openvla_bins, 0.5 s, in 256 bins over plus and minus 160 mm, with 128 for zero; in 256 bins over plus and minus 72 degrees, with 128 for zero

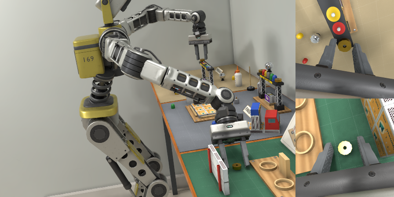R 255 187 1087, 11 89 -44, -99 14 3, 47. L 282 -214 1970, 14 95 29, -88 -2 48, 32. Base. Camera 542, -14 -95 -29

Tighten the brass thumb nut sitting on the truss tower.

128 128 128 128 128 128 110 128 128 128 113 27 98 75 128 128 128
